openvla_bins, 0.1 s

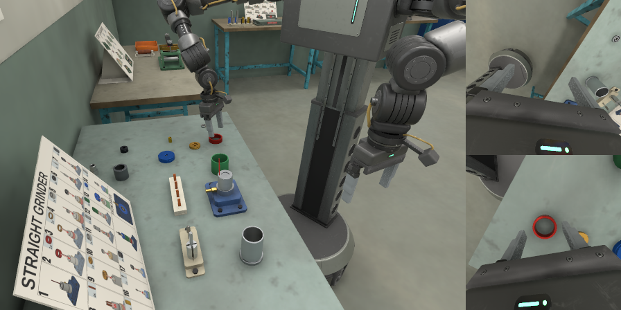R -67 -102 1150, 14 86 50, -40 51 -77, 72. L 304 77 660, -2 83 56, -89 24 -39, 110. Base. Camera 607, 2 -83 -55

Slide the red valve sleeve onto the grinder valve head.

127 131 130 128 128 128 167 128 128 128 128 128 128 255 128 128 128
